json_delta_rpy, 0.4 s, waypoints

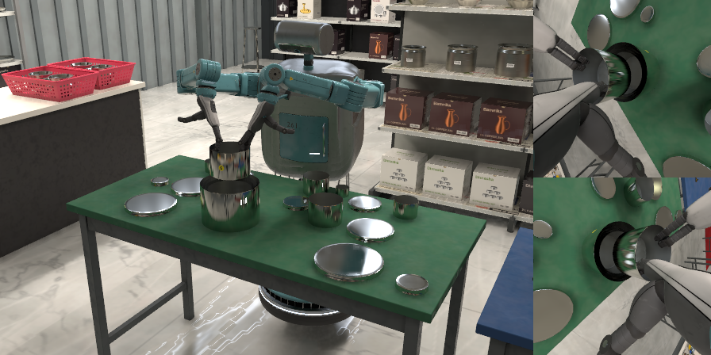R 625 -215 262, 33 -56 -76, 22 83 -51, 96, tips 15 -37 106, 21 130 107, 4 131 108. L 625 46 261, 33 56 -76, -21 83 51, 96, tips 15 37 106, 21 -129 108, 4 -130 108. Base. Camera 2167 641 803, -87 -34 -36, -36 93 -1

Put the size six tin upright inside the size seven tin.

{"right": {"position": {"x": -4.2, "y": -10.1, "z": -54.5}, "rotation": {"roll": -1.0, "pitch": 0.2, "yaw": -0.6}, "thumb": {"thumb_x": -0.2, "thumb_y": 0.0, "thumb_z": -0.1}, "index": {"index_x": -0.6, "index_y": -5.7, "index_z": 3.7}, "middle": {"middle_x": -0.2, "middle_y": -10.4, "middle_z": 4.1}}, "left": {"position": {"x": -3.8, "y": 1.6, "z": -53.7}, "rotation": {"roll": 1.1, "pitch": 0.1, "yaw": 0.6}, "thumb": {"thumb_x": -0.1, "thumb_y": 0.2, "thumb_z": -0.2}, "index": {"index_x": 0.0, "index_y": 5.9, "index_z": 3.0}, "middle": {"middle_x": -0.2, "middle_y": 8.5, "middle_z": 4.5}}, "base": {"forward": -0.3, "left": 0.2, "turn_left": 0.0}}
